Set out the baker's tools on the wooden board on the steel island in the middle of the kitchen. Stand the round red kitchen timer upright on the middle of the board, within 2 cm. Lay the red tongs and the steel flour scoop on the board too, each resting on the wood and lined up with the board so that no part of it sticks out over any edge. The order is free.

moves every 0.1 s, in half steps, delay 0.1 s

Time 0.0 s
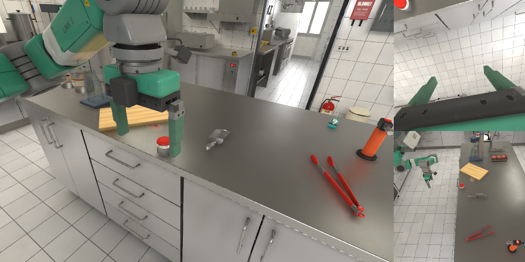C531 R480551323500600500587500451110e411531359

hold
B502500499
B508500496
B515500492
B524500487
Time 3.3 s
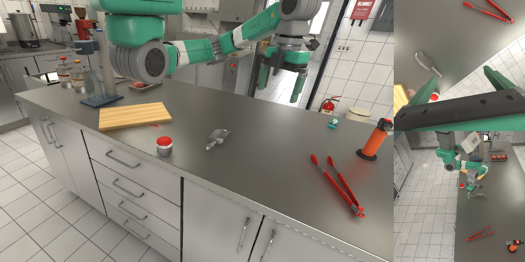C531 R563551393500600500553500415110e519531458

R519514494500498500475e503480499
R542530487500494500500e503456497
R566546478500484500500e513438485
R578556473500472500500e524434472
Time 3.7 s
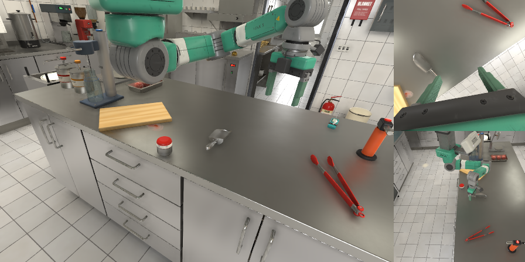C531 R568556391499600500555501417085e520526457

R590562471499464497500e537454459
R592562471499464497500e545492454
R592564469499462497500
R592564469499462497500
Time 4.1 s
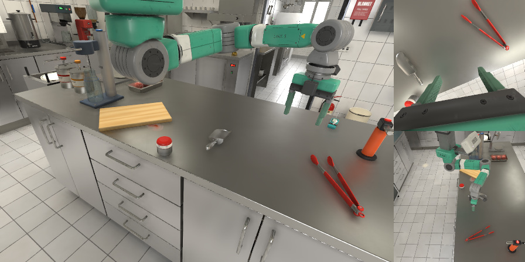C531 R587569385499600500574501433085e527518450

R592566469501462498500
R592566469501462498500
R593566467501462496500
R592566469501462496500
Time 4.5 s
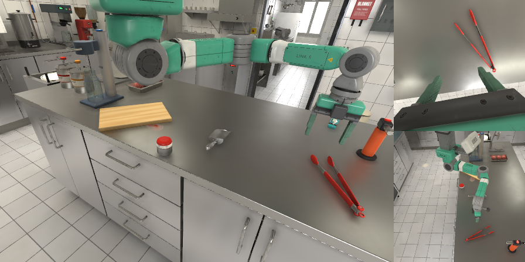C531 R606582379498600500590501456085e538525436

R588572470499462497500
R583578473499462497500
R569582476501468496500
R555584480501474496500
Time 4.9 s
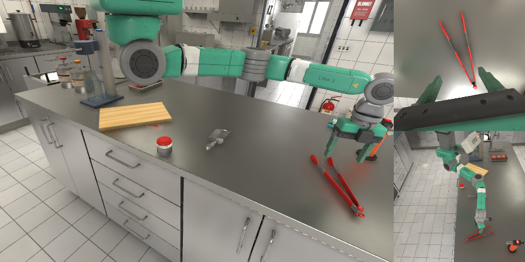C531 R624598373499600499598501481085e547534417

R531574489501484498500
R514556496501492498500
R504534499
R502518501
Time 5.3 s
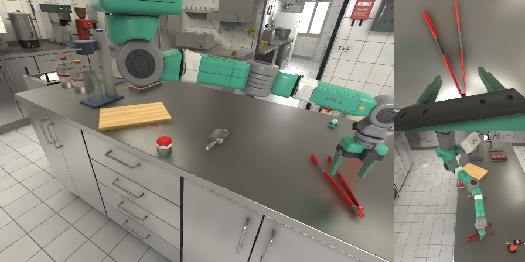C531 R629611371499600500600501491085e550542403

hold
hold
hold
R494514500501500498500
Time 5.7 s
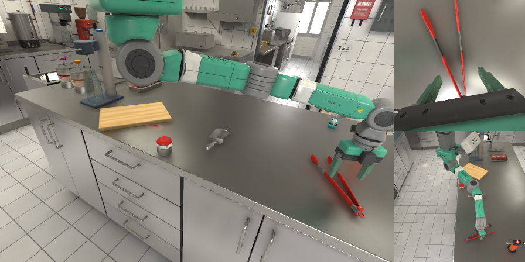C531 R629613371500600500600500491085e550543403

R489528501
R489538503e494516511
R496538501e499510497
R498534499e498512493
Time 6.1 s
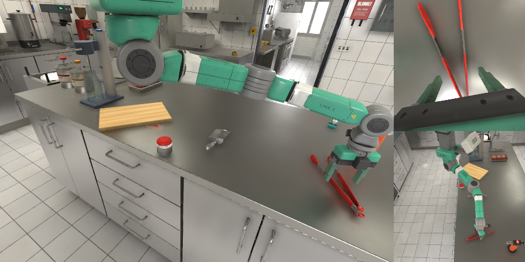C531 R628618372500600500600500491085e549545405

R498526499
hold
hold
hold
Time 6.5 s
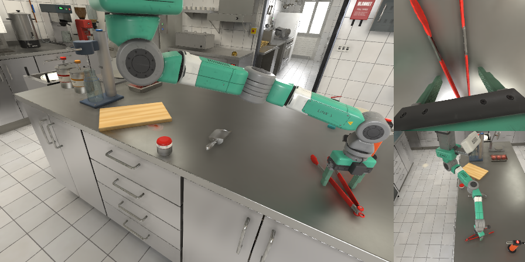C531 R627623372500600500600500491085e549547404

R500500500
R500500500500500500460
R500500500500500500460
R500500500500500500460
R500500500500500500460
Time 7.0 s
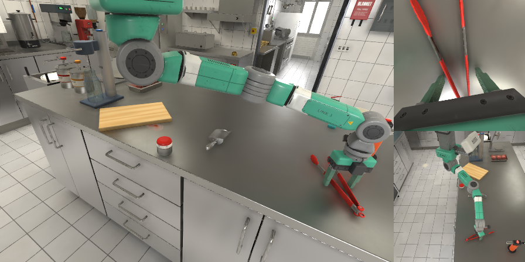C531 R627623372500600500600500491051e549547404

R500500500500500500460
R501500498500500500490
R501500498500500500494
R500500500500500500493
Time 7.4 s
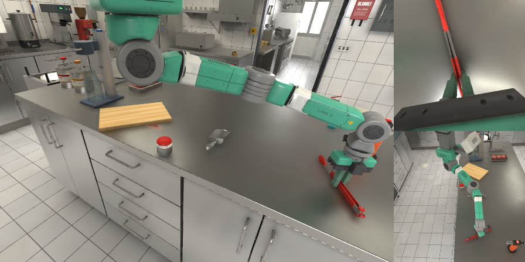C531 R627623372500600500600500491014e549547404

R500500500500500500493
R500500500500500500493
hold
R500500500500500500494
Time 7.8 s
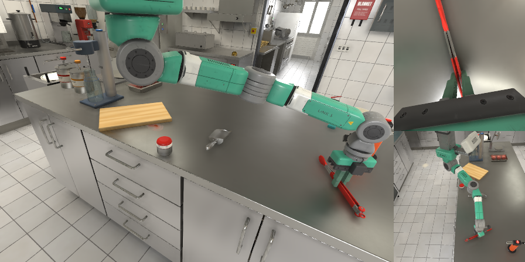C531 R627623372500600500600500491011e549547404

R500496500500500500494
R500476500500500500494
R499450502
R494420506
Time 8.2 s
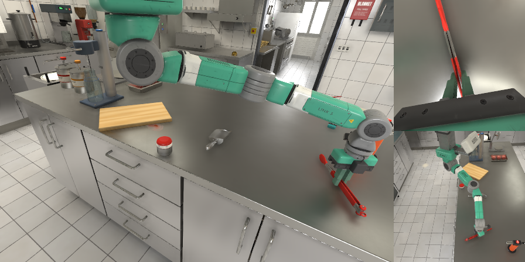C531 R627620372500600500600500491011e549546404

R479404512500502500500e496452556
R456408525500504500500e483454585
R432426539499508502500e468464603
R414454550499510502500e455474611
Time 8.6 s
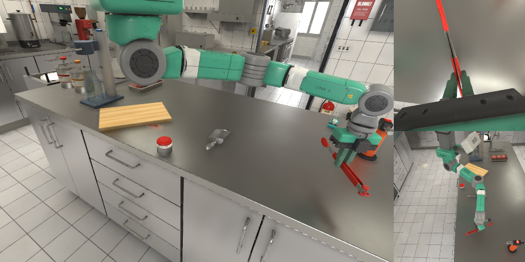C531 R621601375502600500599498489011e547538417

R404474555499514502500
R397490557499516504500
R397498557499516504500
R397502557501516503500e429498588
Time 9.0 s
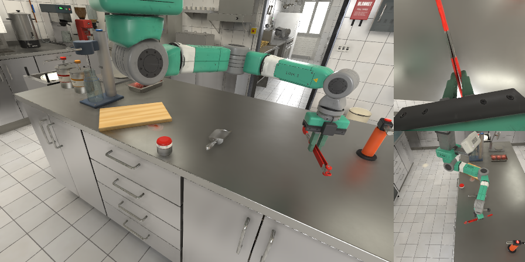C531 R601596386502600500598498479011e536535440

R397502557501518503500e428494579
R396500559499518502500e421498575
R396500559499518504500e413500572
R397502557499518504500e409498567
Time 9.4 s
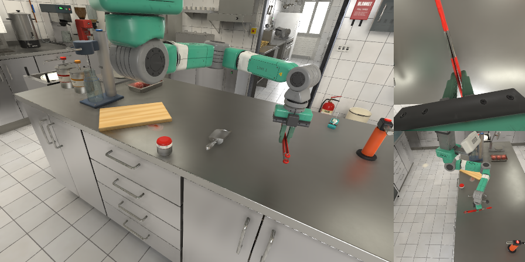C531 R580596398502600500594498467011e520535457

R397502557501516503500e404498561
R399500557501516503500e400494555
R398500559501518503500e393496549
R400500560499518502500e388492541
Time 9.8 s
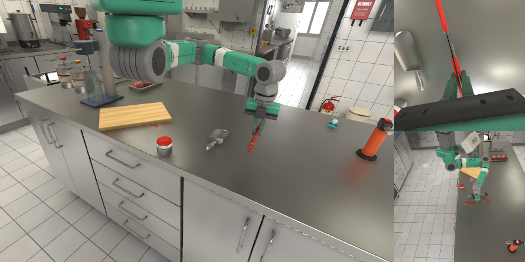C531 R556597411501600500589499454011e494534472

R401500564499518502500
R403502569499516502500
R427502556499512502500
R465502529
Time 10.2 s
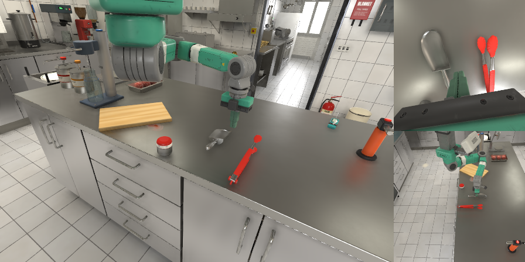C531 R538596423501600500584499445000e474533477

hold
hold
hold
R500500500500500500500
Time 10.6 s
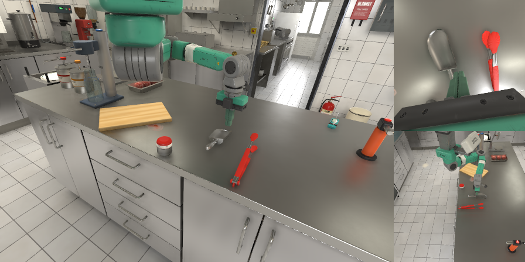C531 R536597425500600499583499444000e467533478

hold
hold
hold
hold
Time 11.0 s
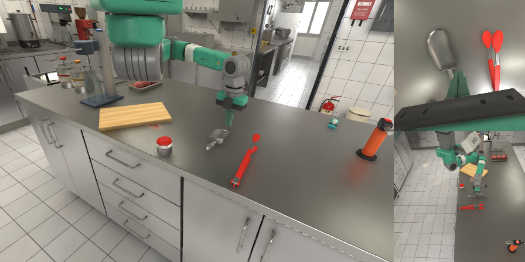C531 R536597425500600499583499444000e467533478

hold
R502518486500500500540
R506538468500500500540
R512560451500500500540
R513572441500502500540
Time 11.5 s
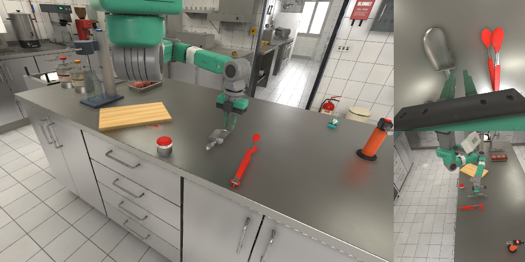C531 R537602421500600499583499444041e473538477

R517574436
R521562437e569542476
R528536448
R533512458
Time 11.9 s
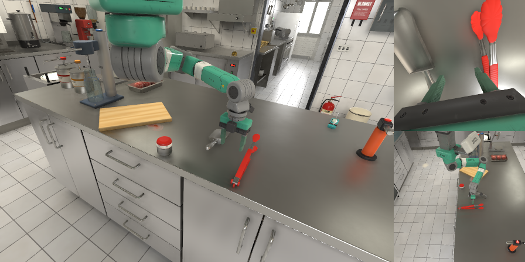C531 R541616408500600500582500443070e487547473

R535496465500502500500
R536490468
R536488468
R534490467
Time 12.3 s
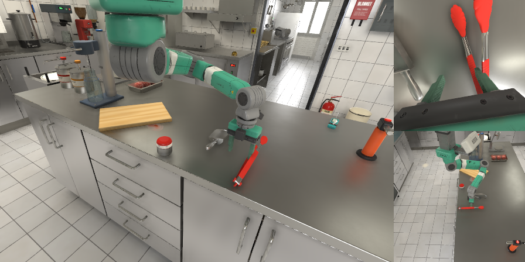C531 R548616401500600500582500442070e495548470

R535490465e550494476
R535490465e548494476
R532490468
R526492471
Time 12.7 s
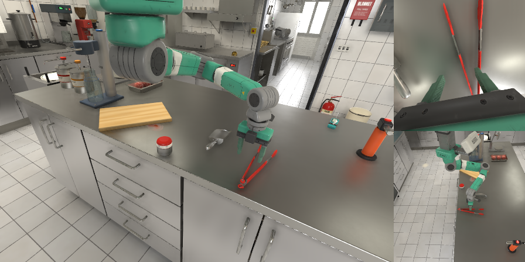C531 R555614394500600500582500443070e505548465

R518494483
R509496490
hold
R501500498
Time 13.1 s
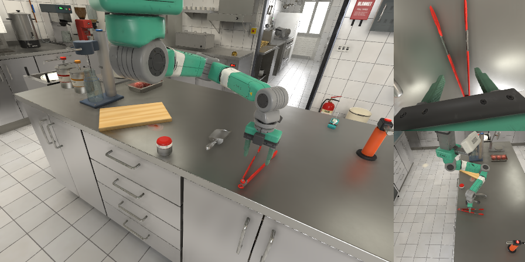C531 R559612390500600500582500442070e510548462

hold
hold
R503514497502504501500
R506530496502508501500
R504538495
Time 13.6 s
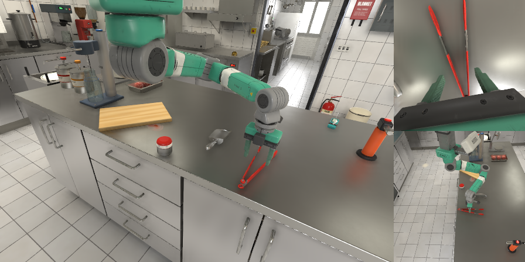C531 R559614389500600500581500441070e512549461

R501540498
R501534498
R501526498e498508499
R500512500
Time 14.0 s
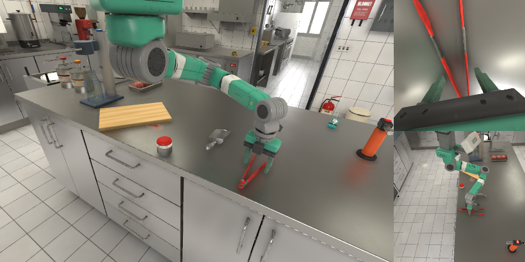C531 R560621389500600500580501440070e511553460

hold
hold
R500500500498500499460
R500500500498500499460
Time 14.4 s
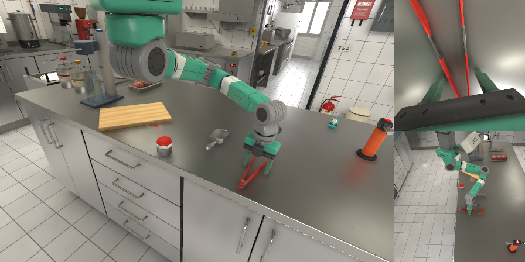C531 R560623389500600500580500440070e511553460

R500500500500500500460
R500500500500500500460
R500500500500500500490
R500500500500500500494
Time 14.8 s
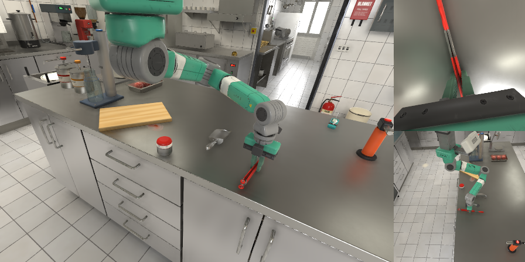C531 R560623389500600500580500440012e511553460

R500496500500500500494
R500476500500500500493
R499450502500500500494
R495422509500500500494e501458511
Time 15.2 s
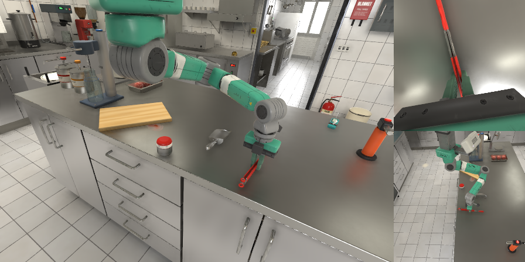C531 R560618389500600500580500440011e511551460

R487406519502502501494e491444522
R474410542500504500500e463446534
R458426562500506500500
R443454582500508500500
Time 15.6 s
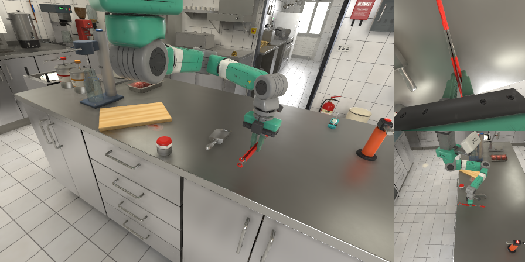C531 R555600397501600500578499438011e504540467

R438474591499510502500
R435490594501510503500e380482545
R435496596502510501500e376484533
R431500593502510501500e370486524
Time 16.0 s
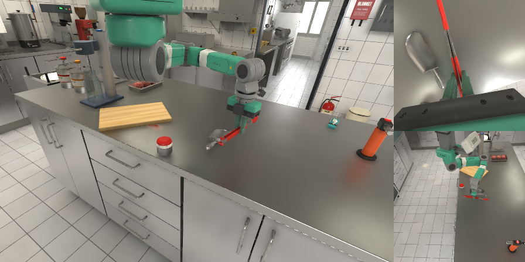C531 R541596416501600500573499432011e478537476

R430502591500512500500e370486512
R430500591500512500500
R428500590501510503500
R425500587501510503500
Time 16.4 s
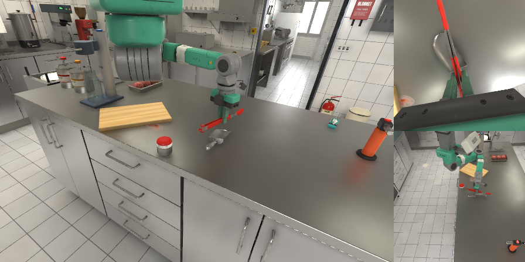C531 R528596433501600499568499426011e457535478

R424500584502512501500e376482474
R417500580500512500500e375484463
R412498576500510500500e378482454
R409498565500510500500
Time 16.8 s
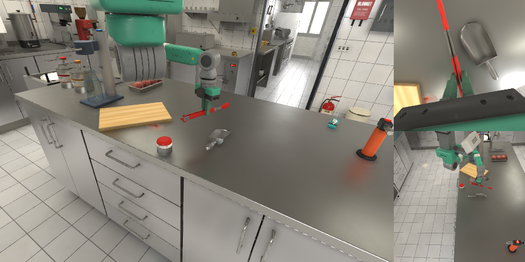C531 R509597452501600499561499420011e424532469

R405500559502510501500
R398500553502510501500
R396500546502510501500
R395500539501512503500e411482420
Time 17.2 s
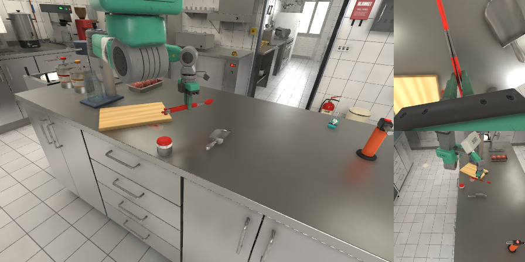C531 R488597463501600500554499416011e402530454

R390500533499512502500e417478412
R390498527500510500500e426482406
R389498523500510500500e436488405
R388500520500510500500e443486403
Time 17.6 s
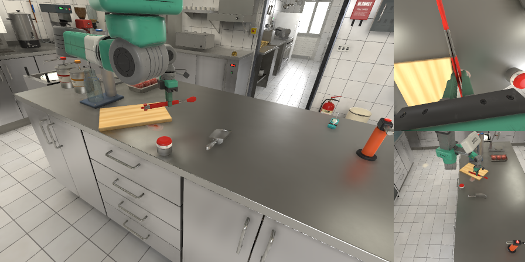C531 R468597468501600499548499412011e389527440

R385500517501510503500
R384500512501510503500
R387504509500510500500
R396514508500508500500
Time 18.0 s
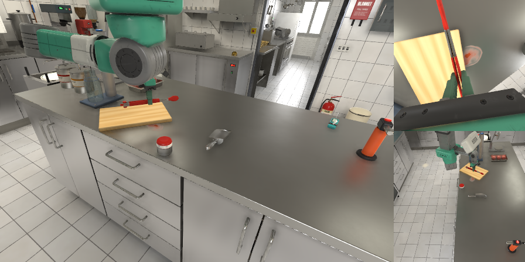C531 R444597471500600499541499409011e378525419

R407522507
R437532507501502503500
R465536503e494510487
R491528501
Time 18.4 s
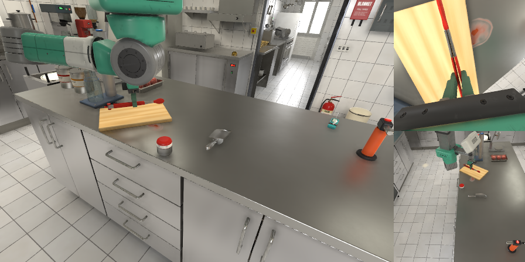C531 R427602472500600499538499407011e375527406

R497514501
hold
hold
hold
R503520499
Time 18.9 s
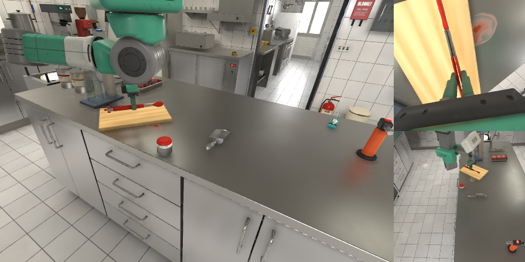C531 R426605473500600500538500407011e375528406

R503540499501502498500
R503548499
R500544500
R500534500
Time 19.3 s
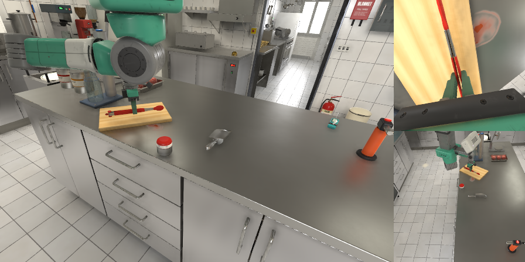C531 R426612472501600500537499407011e375532406

R501522498
R500510500
hold
hold
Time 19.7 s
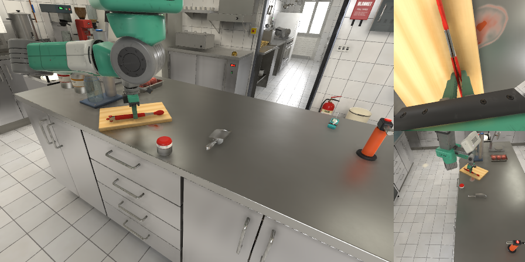C531 R427617472500600500537500407011e375535406

R500502500500500500540
R500502500500500500540
R500500500500500500540
R500500500500500500540
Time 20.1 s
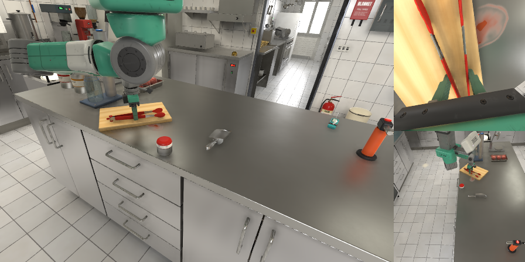C531 R426617472500600500537500407057e375535406

R500500500500500500540
R500500500500500500531
hold
hold
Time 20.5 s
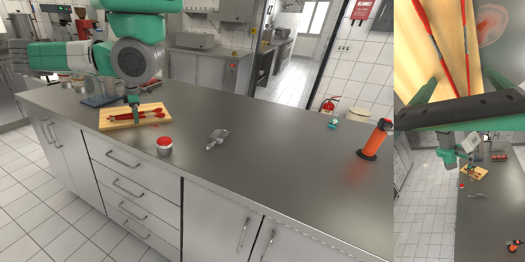C531 R426617472500600500537500407110e375535406

R500488500
R500466500
R508442501500498500500
R521424499e498456506
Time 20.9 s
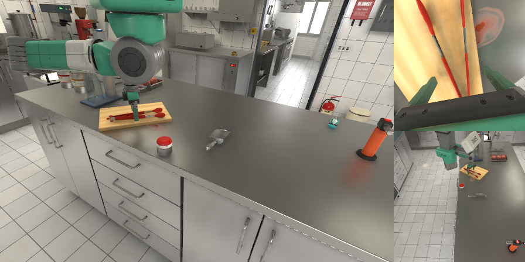C531 R427613472500600500537500407110e375534406

R546422496500496500500
R571438494500492500500
R595462493500486500500e519486565
R606482493498482499500e526494582
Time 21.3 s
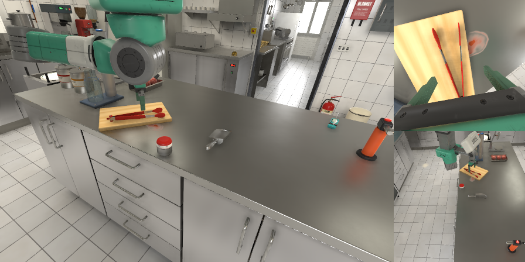C531 R438598472500600501541501409110e376526410

R611494490498480499500
R611498488501480498500
R613500484501480498500
R607500481500482500500
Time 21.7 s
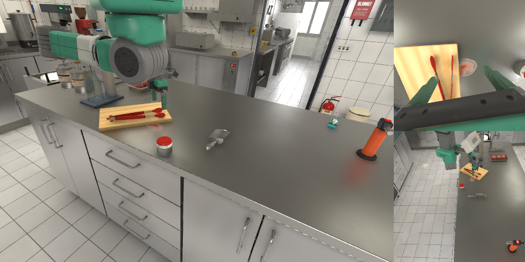C531 R461597469500600501554500416110e383526429

R608500479498482499500e567510596
R607500474498480499500
R605500469501480498500
R604500465501480498500
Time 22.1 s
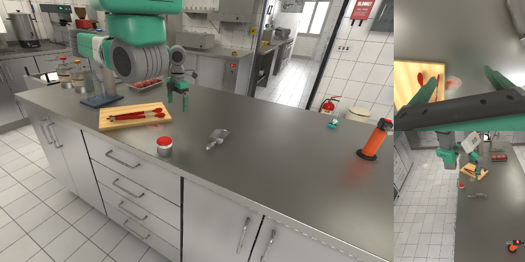C531 R486597464500600500567501426110e401530454

R600500457500480500500
R597500450500480500500e598514568
R595500443499482497500e603508559
R590500437499482497500
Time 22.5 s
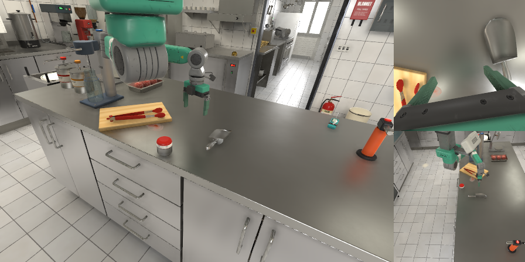C531 R507597454500600500577501436110e422533468

R586504431498480499500
R583510428500480500500
R572524435500484500500
R557544447499488497500
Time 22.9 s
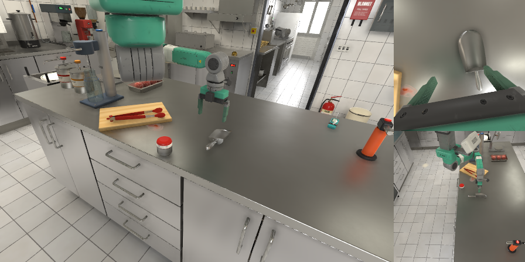C531 R522598441499600501584501446110e440536475

R534552467499492497500
R514548484e521524499
R503536497500500500500
R499522502
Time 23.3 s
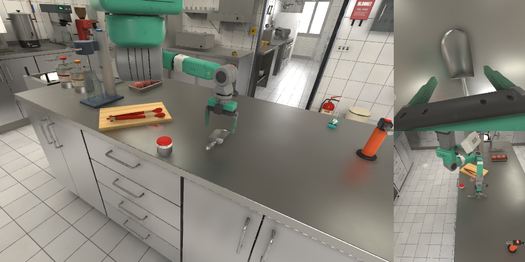C531 R529608435500600500587500450110e453543477

R500510500
hold
hold
hold
R500516500
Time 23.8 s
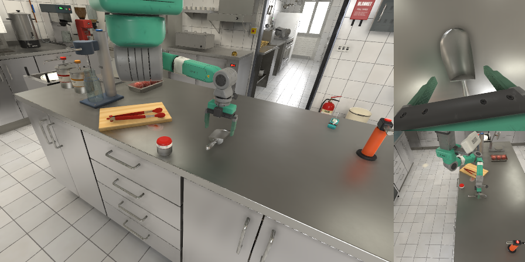C531 R529610435500600500587500450110e453544476

R500532500500502500500
R502542501
R502544501
R500538500
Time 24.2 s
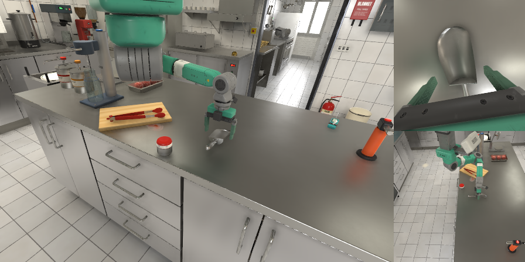C531 R529616435500600500586500449110e453547476

R501526498501500498500
R500514500
hold
hold
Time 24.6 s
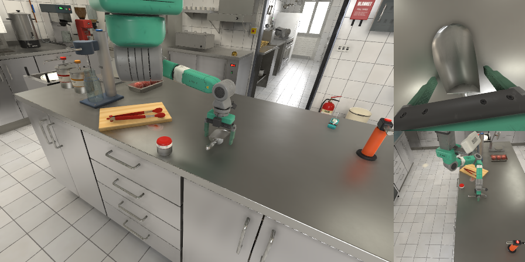C531 R529622435500600500586500449110e453550475

hold
R500500500500500500460
R500500500500500500460
R500500500500500500460
R500500500500500500460
